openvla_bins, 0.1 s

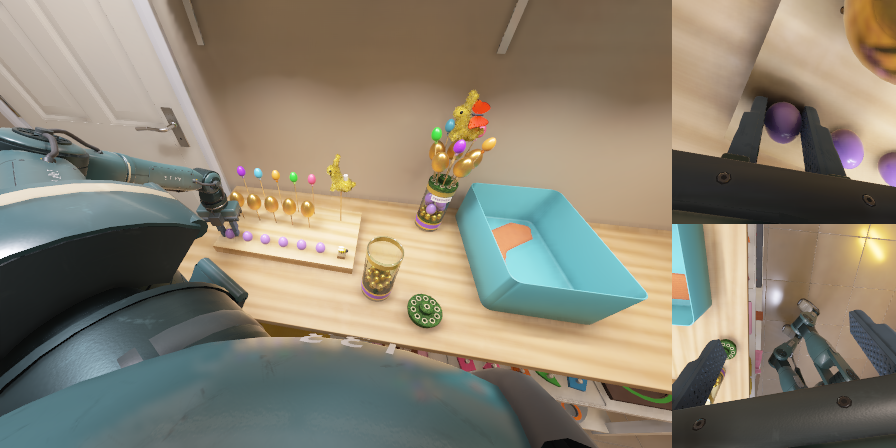R 530 87 83, 0 70 71, 15 71 -69, 110. L -354 28 752, -1 69 72, 100 -2 4, 30. Base. Head 37 46. Camera 604, 0 -70 -72

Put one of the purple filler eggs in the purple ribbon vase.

128 128 128 128 128 128 255 128 125 125 128 128 128 64 128 128 128 128 128
